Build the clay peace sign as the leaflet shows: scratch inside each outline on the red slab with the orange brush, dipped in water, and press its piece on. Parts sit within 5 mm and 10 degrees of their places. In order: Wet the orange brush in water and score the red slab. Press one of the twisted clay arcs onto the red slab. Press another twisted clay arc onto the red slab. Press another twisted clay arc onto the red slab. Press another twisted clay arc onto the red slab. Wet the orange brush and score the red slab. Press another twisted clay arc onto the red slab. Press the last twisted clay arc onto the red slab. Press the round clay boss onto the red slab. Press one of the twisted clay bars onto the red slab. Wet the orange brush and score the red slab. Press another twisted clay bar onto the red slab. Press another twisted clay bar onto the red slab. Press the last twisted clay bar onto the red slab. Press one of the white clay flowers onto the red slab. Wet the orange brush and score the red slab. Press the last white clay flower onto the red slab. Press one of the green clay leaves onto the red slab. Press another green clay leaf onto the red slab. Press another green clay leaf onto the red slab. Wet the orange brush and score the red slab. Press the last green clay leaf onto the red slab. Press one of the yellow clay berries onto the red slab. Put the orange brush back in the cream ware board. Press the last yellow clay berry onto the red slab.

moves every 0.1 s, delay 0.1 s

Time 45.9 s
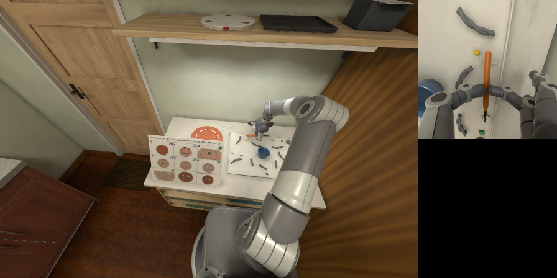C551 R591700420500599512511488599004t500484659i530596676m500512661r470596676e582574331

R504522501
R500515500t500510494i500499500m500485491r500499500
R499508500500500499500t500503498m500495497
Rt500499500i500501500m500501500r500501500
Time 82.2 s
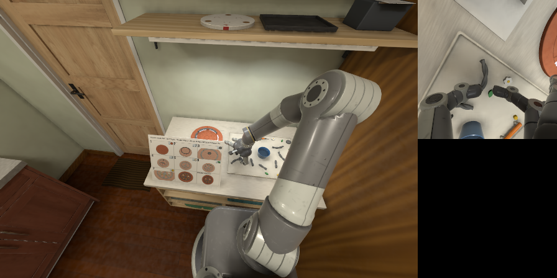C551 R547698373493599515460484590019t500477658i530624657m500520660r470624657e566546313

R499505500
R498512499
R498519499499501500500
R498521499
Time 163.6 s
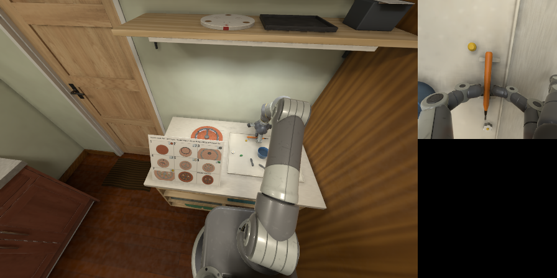C551 R591707421501600505512495599013t500480658i530624657m500517660r470625657e567580341

Rt500504500m500495500
Rt500503500m500495500
Rt500499500m500500501
Rt500500499i500499501m500498498r500499501
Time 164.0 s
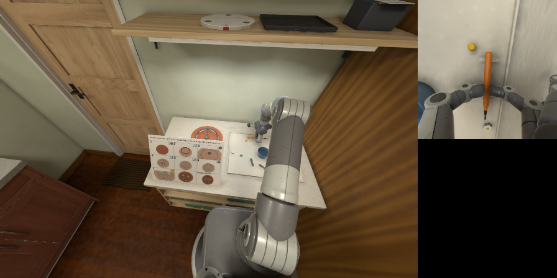C551 R591707421501600505512495599007t500483658i530624657m500513661r470625657e567580341

R500501500t500501498i500494505m500496497r500494505
Ri500493506r500493506
Rt500503499i500492506m500495499r500493506
Ri500492506m500496499r500492506
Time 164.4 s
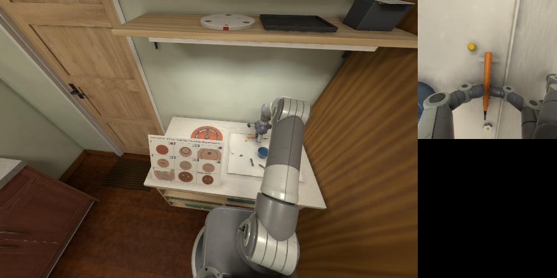C551 R591707421501600505512495599007t500483657i530618662m500512659r470619662e567580341

Ri500492506
Ri500493505m500496498
Ri500495504r500495503
Rr500495503
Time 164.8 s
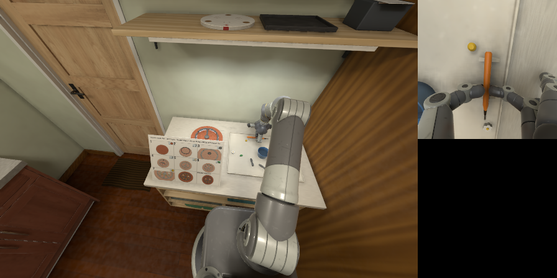C551 R591707421501600505512495599006t500483658i530610668m500512660r470612667e567580341

hold
Ri500500499
R500499500i500502498
R500494500r500503498
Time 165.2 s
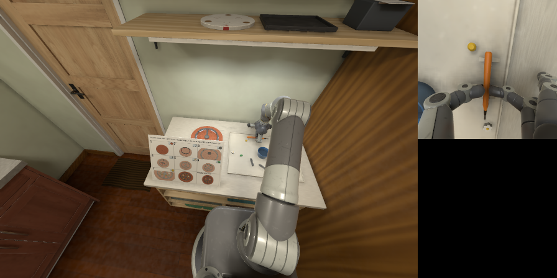C551 R591707421501600505512495599006t500483657i530609669m500512660r470608669e567580341

R500486499500501500500t500503499i500504497r500504497
R499473496500502502500i500504498m500495498r500505497
R497462491501502506500t500504499i500502499r500503498
R495459479503505513500t500504498m500494497r500501500
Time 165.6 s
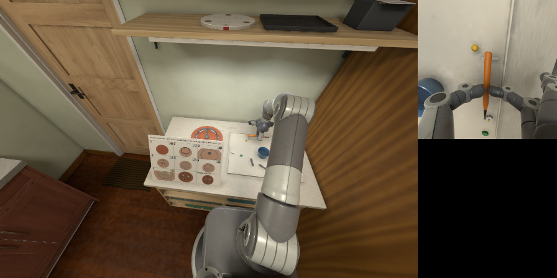C551 R591696419497600506515494599005t500483658i530614666m500512660r470613666e568572336

R492463466504508521500t500505498m500493497r500498501
R490470457506510527500t500506497i500498501m500492496r500497502e535467456
R488478453508512529500i500497502m500491496r500497502e531472456
R488487456509511527500i500496502m500490495r500497502e532482460
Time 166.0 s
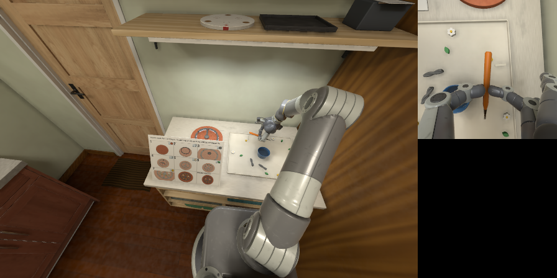C551 R585682402465592519532493595005t500484658i530611667m500512660r470611667e580557318

R489494463508509524500t500507496i500496502m500489494r500497502
R493499473506507518500
R496500483504505511500t500508495i500497502m500487493r500497502
R497500492502502506500t500509495i500497502r500496502
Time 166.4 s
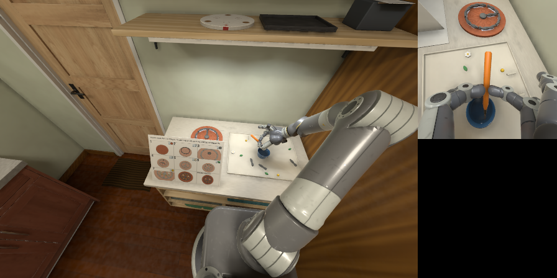C551 R581680390446578532544493590005t500484658i530607669m500512660r470608669e591554306

Ri500497502m500486492r500496502
Rt500510494i500497502m500485491r500496502
Ri500496502r500497502
Rt500511493i500496502m500484490r500497502
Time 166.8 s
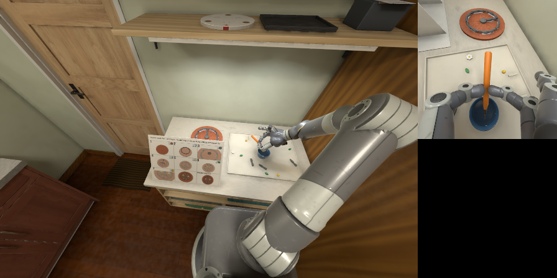C551 R581680390444576533544493590004t500484658i530604672m500512660r470603672e593555306

Ri500496502m500483490r500496502
hold
Rt500512493i500496502m500482489r500496502
R500500500
R500505500t500513492i500496502m500481488r500496502
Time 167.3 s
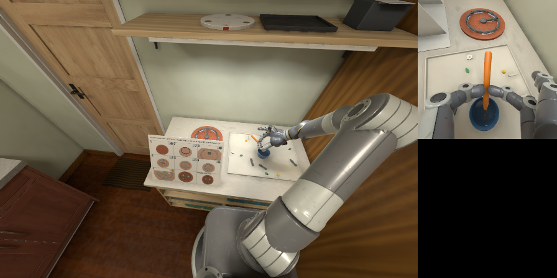C551 R581681390444576533544493590004t500484658i530598674m500511660r470598674e593555306

R500511500
R500518500
R500523500
R500521500i500498501r500499501
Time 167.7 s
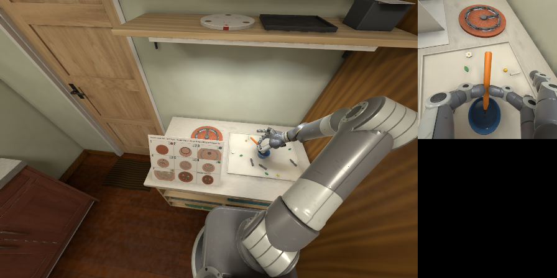C551 R581688390444576533544494590004t500484659i530596675m500511660r470596676e596560308

R500514500
R500501500
R500488500
R497479500
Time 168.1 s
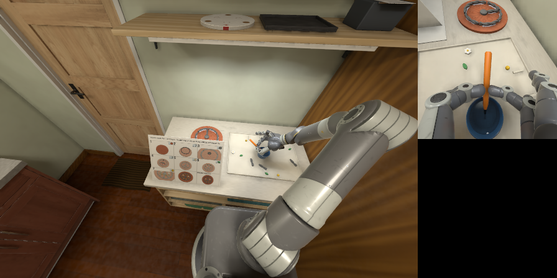C551 R581689390444576533544493590004t500484659i530595676m500511660r470595676e596560308

R493475501
R481482505501498501500
R466493509501496502500
R453500513502495502500
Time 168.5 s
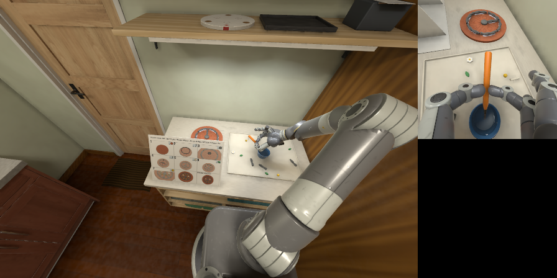C551 R572682392442575532542493591004t500484659i530595676m500511660r470595676e592556308

R447501515502495503500
R443500515502494503500
R443501515502494503500
R443502516502495503500
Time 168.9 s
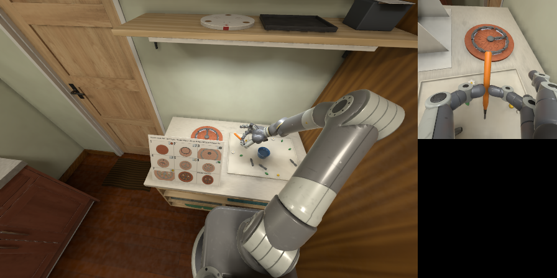C551 R548682399437572529534492594004t500484659i530595676m500511660r470595676e587558315

R443501516502495503500
R444501515502495503500
R443501515502495504500
R443501516502495504500
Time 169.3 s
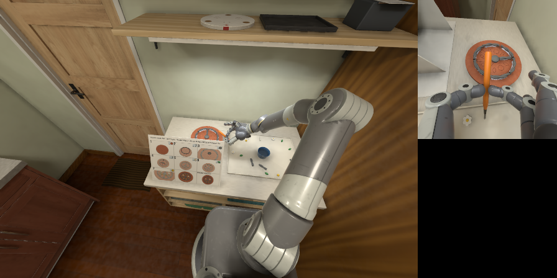C551 R523683406431568525526491596004t500484659i530595676m500511660r470595676e581562323

R443501516502495503500
R443501515502495503500
R444501515502495504500
R448501515502495503500
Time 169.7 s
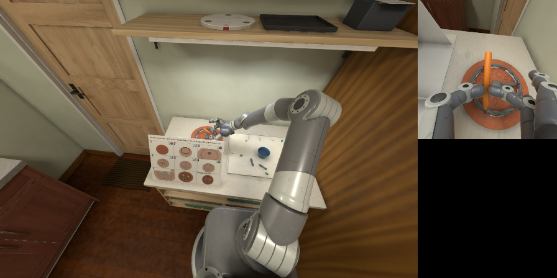C551 R497683413426564520518490598004t500484659i530595676m500511660r470595676e573569333

R453501513502496503500
R466500509501497502500
R480500506
R492500503501500501500
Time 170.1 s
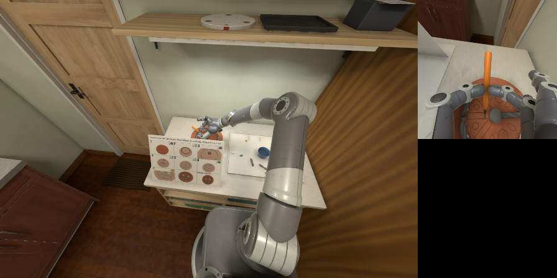C551 R481684417423562517514490599004t500484659i530595676m500511660r470595676e565574339

hold
hold
hold
hold
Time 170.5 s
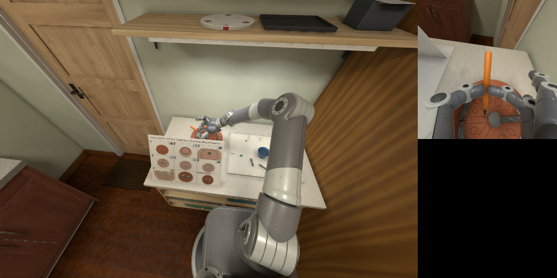C551 R481684417423561518514489598004t500484659i530595676m500511660r470595676e566575339

R499504500
R498508500
R498512500
R499515501
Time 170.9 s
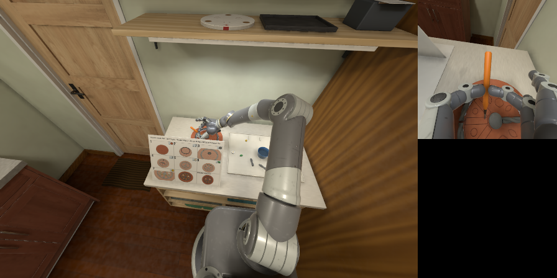C551 R480687417422561517514489598004t500484659i530595676m500511660r470595676e566578340

R500514500
R500510499
R499505496
R500503492
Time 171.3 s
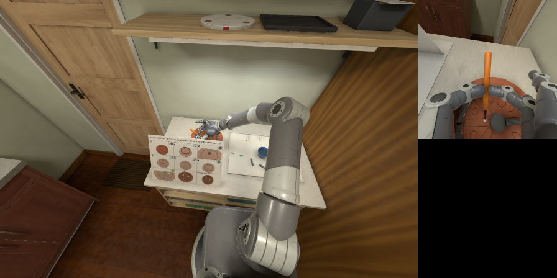C551 R480691417422561518514489598004t500484659i530595676m500512660r470595676e567581342

R500502489
R500500488
R500500487
R499500487
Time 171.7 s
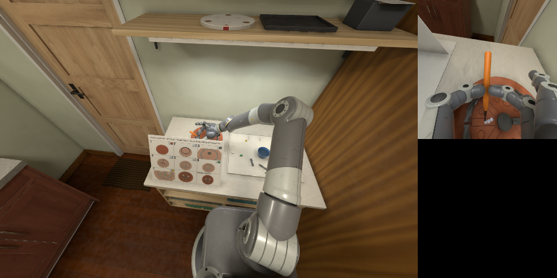C551 R480692412423561518514489598004t500484658i530595676m500512660r470595676e569579340

R499500489
R499499491
R500495494
R499489499e494490497
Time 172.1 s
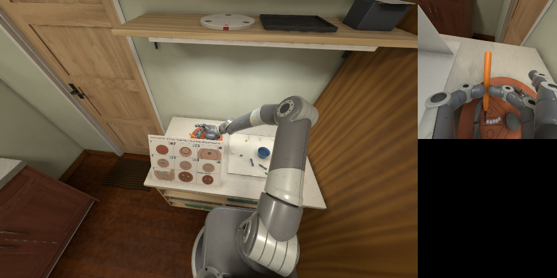C551 R479691408423561518514489598004t500484659i530595676m500512660r470595677e571578339

R498487506
R495489511
R493493521
R490498527
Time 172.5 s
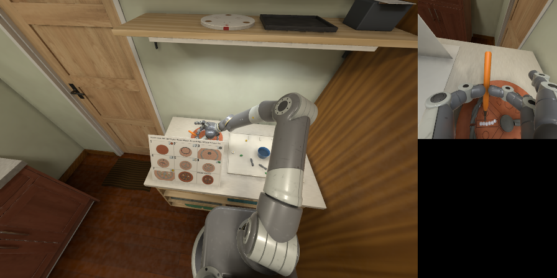C551 R477686413423561518514489598004t500484659i530595676m500512660r470595677e566575339

R492506522
R495511514500500500500
R499512506
R499511501
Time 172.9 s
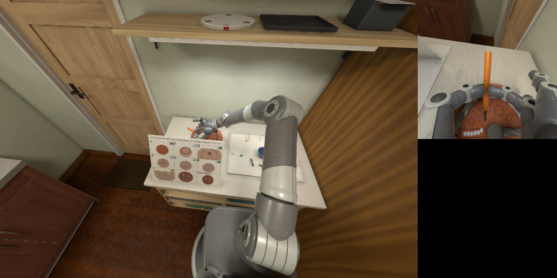C551 R475690420422561517513490599004t500484659i530595676m500512660r470595677e561581343

R496506497
R493502494
R491500491
R490500490
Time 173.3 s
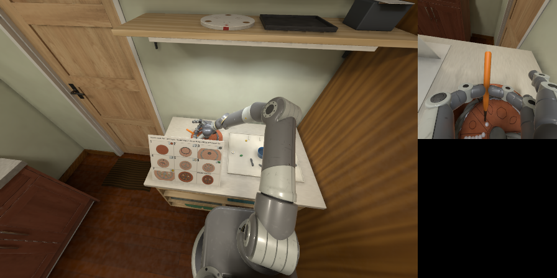C551 R472692418423561517514489598004t500484659i530595676m500512660r470595677e561582344

R490500491
R491499493
R495494496
R500490499
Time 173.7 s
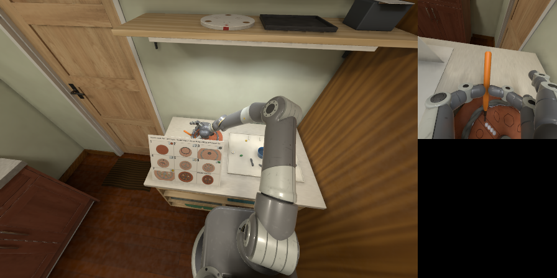C551 R469691415423561517514489598004t500484659i530595676m500512660r470595677e561580343

R506487499
R512488498
R524493497
R535498496
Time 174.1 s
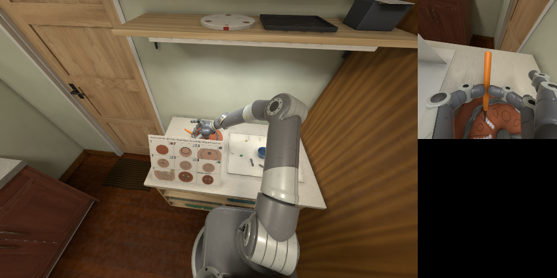C551 R475686414423561518514489598004t500484659i530595676m500512660r470595677e564576340

R540500495
R537500496
R526506497
R514511498
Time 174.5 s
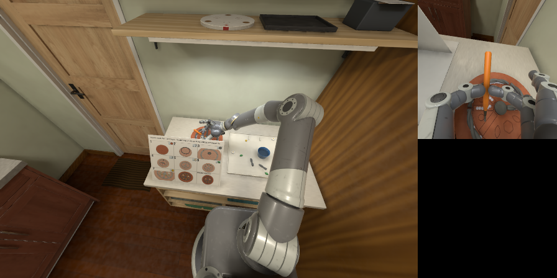C551 R489687412423561518514489598004t500484659i530595676m500512660r470595677e572575337

R506513499
R501511500
R497507503
R494503506
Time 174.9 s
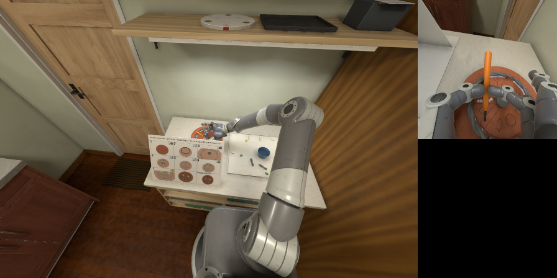C551 R491692412422561517514489599004t500484659i530595676m500512660r470595677e573579338

R493500508
R492500509
R492500509
R492500509
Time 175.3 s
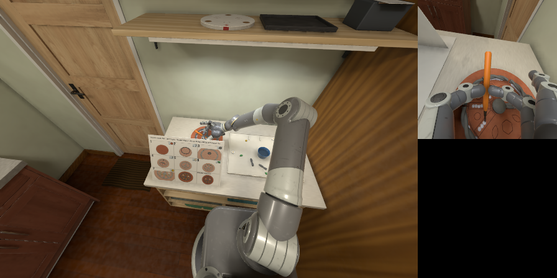C551 R487692416422561517513490599004t500484659i530595676m500512660r470595677e570580340

R494500508
R494499507
R497493504
R500486503
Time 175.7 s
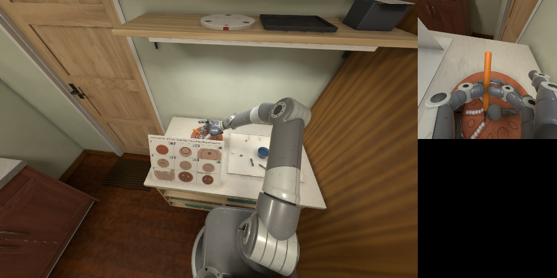C551 R485691419423561517513489599004t500484659i530595676m500512660r470595677e568581341

R507485507
R513491512
R515500515
R514508514
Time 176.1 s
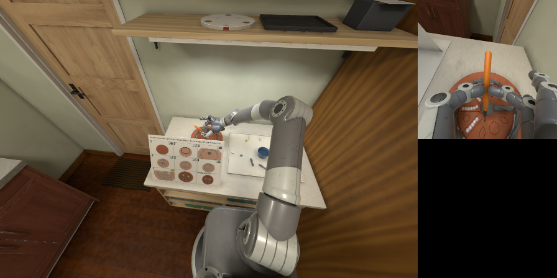C551 R490687424423561517514489598004t500484659i530595676m500512660r470595676e567580341

R508512508
R502513503
R499509503
R500503506
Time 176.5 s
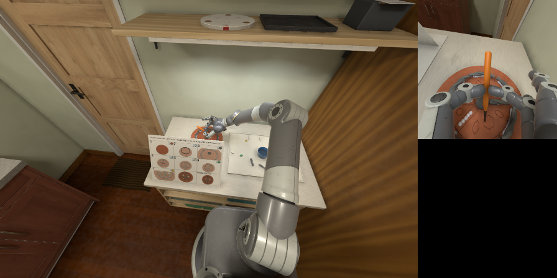C551 R491692426422561517513489599004t500484659i530595676m500512660r470595677e568585343

R500501508
R500501508
R500500508
R501499507
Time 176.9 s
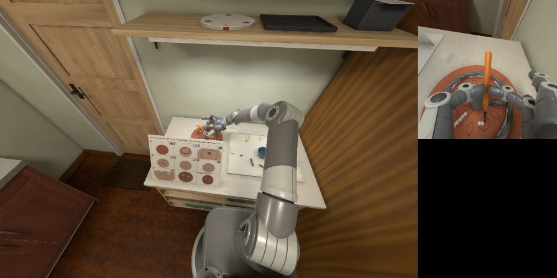C551 R491692430423561517514490599004t500484659i530595676m500512660r470595677e566587345

R500493504
R500486501
R504477499
R509474499
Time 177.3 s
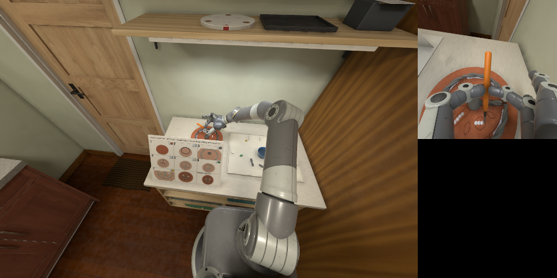C551 R492686431423561517514489598004t500484659i530595676m500512660r470595677e566584343

R511479499
R511487499
R507495500
R502499500
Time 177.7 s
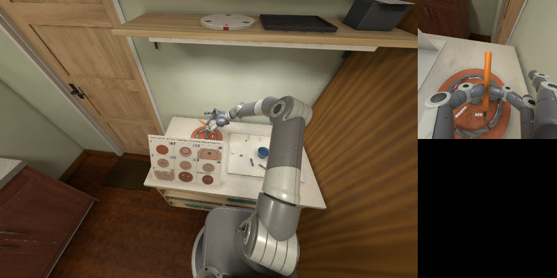C551 R497680430423561518514489598004t500484659i530595676m500512660r470595677e567579341

hold
hold
hold
hold
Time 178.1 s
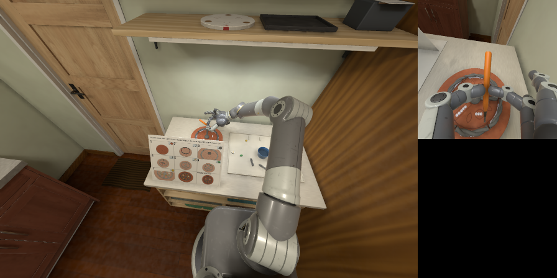C551 R496680430423561517514489598004t500484659i530595676m500512660r470595677e567579341

hold
hold
R506499499500500499500
R514499498500500496500
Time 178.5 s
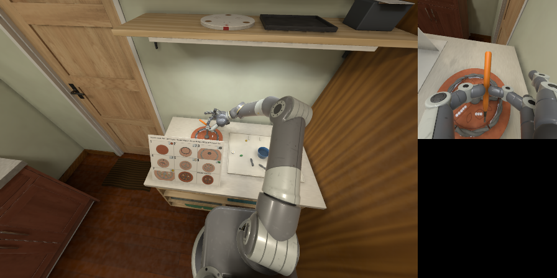C551 R497680430423561517514489598004t500484659i530595676m500512660r470595677e567579340

R526499497499500493500
R537499497499500490500
R547499496498501487500
R553498495498501485500
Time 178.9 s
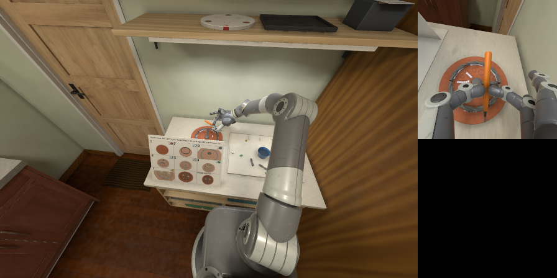C551 R513680429433572517513489599004t500484659i530595676m500512660r470595677e567572337

R555499495498501484500
R555501495497501484500
R554504495497500484500
R554507495497500483500
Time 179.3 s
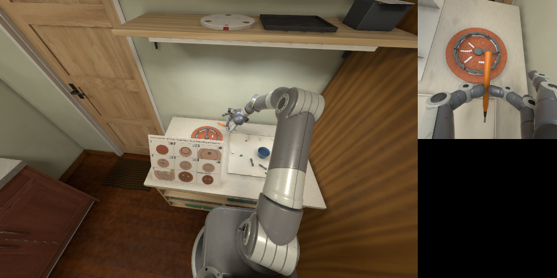C551 R538681426451586515512489599004t500484659i530595676m500512660r470595677e565566334

R554511495497501484500
R553513496497501484500
R553517495497502484500
R552518496497502485500
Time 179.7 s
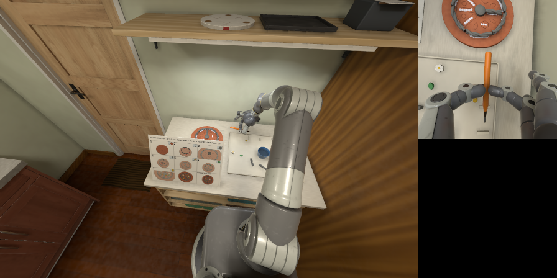C551 R562687424473595512512491599004t500484659i530595676m500512660r470595677e563567335

R551520496496501485500
R550521495496501485500
R546521496497502486500
R538520497498502488500
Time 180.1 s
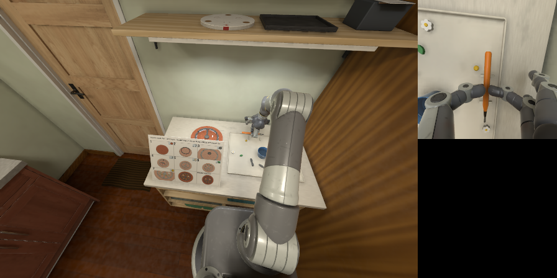C551 R584696421493600507513494599004t500484659i530595676m500512660r470595677e562573339

R524522498498500492500
R510524499499500496500
R503521500
R501514500t500510494m500486492
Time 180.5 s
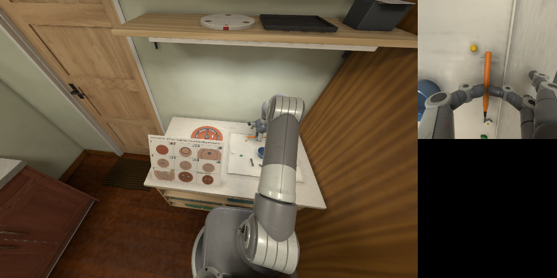C551 R591705421500600505513495599004t500484659i530595676m500512660r470595677e562579342

R500507500t500503498m500495498
Rt500499500m500501500
Rt500497500m500502500
Rt500496500m500504500
